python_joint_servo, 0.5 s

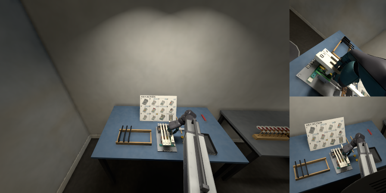R joints 17 86 89 35 -98 -107, 575 -53 136, 0 0 -100, -3 100 0, 8, tips 16 37 121, 24 61 122, 6 59 123, -8 29 73, -16 29 64. Torso joints 693. Base. Camera 43 173 872, 83 2 -56, 3 -100 0
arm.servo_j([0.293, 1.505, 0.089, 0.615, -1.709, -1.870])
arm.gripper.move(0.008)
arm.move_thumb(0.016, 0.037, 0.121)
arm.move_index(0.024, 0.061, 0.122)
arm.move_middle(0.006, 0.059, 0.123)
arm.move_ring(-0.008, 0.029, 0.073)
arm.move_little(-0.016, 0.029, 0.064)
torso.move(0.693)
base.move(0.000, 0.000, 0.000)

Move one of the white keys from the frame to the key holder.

arm.servo_j([0.158, 1.535, 0.073, 0.649, -1.661, -1.750])
arm.gripper.move(0.000)
arm.move_thumb(0.016, 0.047, 0.117)
arm.move_index(0.023, 0.057, 0.121)
arm.move_middle(0.006, 0.053, 0.120)
arm.move_ring(-0.008, 0.029, 0.071)
arm.move_little(-0.015, 0.030, 0.065)
